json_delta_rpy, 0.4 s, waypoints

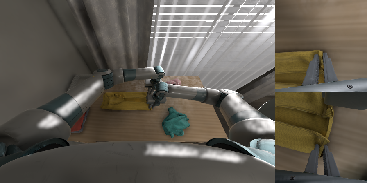R 416 -109 776, 0 13 -99, 6 -99 -13, 13. L 550 -107 775, -1 12 -99, 6 -99 -12, 12. Base. Head 0 57. Camera 124 -2 1471, 54 0 -84, 0 -100 0

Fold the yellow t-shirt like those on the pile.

{"right": {"position": {"x": -0.1, "y": 4.9, "z": -1.9}, "grip": 0.04}, "left": {"position": {"x": -0.3, "y": 5.8, "z": -2.4}, "rotation": {"roll": 0.1, "pitch": 0.1, "yaw": 0.0}, "grip": 0.06}, "base": {"forward": -0.1, "left": 0.1, "turn_left": 0.0}}
